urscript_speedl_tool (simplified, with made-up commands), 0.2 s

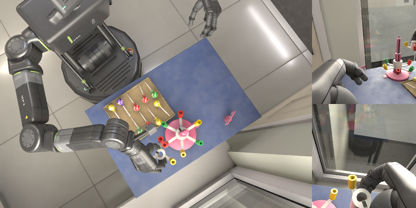R 5 922 -25, 42 89 17, 31 3 -95, 29, tips 15 24 124, 24 67 125, 6 68 125, -10 43 56, -22 42 51. L 145 907 430, -32 74 -59, -56 35 75, 59, tips 15 -10 124, 23 -84 126, 7 -84 126, -10 -41 66, -21 -39 60. Camera 1899, -1 99 16, 100 1 0

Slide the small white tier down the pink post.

right: speedl(in_tool([0.206, -0.070, -0.083, -0.27, -0.08, 0.50]), a=5)
right: rq_move(219)
right: set_thumb([0.000, 0.000, 0.000])
right: set_index([0.000, 0.000, 0.000])
right: set_middle([0.000, 0.000, 0.000])
right: set_ring([0.000, 0.000, 0.000])
right: set_little([0.000, 0.000, 0.000])
left: speedl(in_tool([-0.002, 0.000, -0.001, 0.00, 0.00, 0.00]), a=5)
left: rq_move(97)
left: set_thumb([0.000, 0.000, 0.000])
left: set_index([0.000, 0.000, 0.000])
left: set_middle([0.000, 0.000, 0.000])
left: set_ring([0.000, 0.000, 0.000])
left: set_little([0.000, 0.000, 0.000])
